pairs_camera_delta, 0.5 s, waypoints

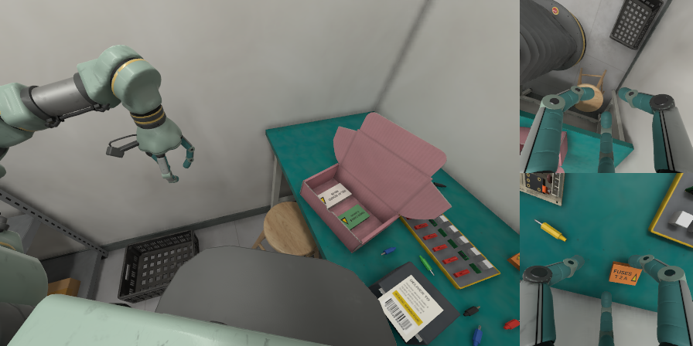R 718 257 475, 0 65 76, -7 -76 65, 74, tips 0 -45 147, 39 22 147, -39 22 147. L -222 -11 519, 0 65 76, -94 -26 22, 41, tips 0 29 146, 25 -14 146, -24 -14 146. Base. Head 9 49. Camera 1376, 0 -65 -76

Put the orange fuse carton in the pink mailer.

R: position x=-3 y=-21 z=+8 rotation rx=-0.1 ry=-7.1 rz=-8.1 grip=-1 thumb thumb_x=+0 thumb_y=+0 thumb_z=+0 index index_x=+0 index_y=+0 index_z=+0 middle middle_x=+0 middle_y=+0 middle_z=+0 | L: position x=+0 y=+0 z=+0 rotation rx=+0.0 ry=+0.1 rz=+0.0 grip=+1 thumb thumb_x=+0 thumb_y=+0 thumb_z=+0 index index_x=+0 index_y=+0 index_z=+0 middle middle_x=+0 middle_y=+0 middle_z=+0 | base forward=+0 left=+0 turn_left=+0.0
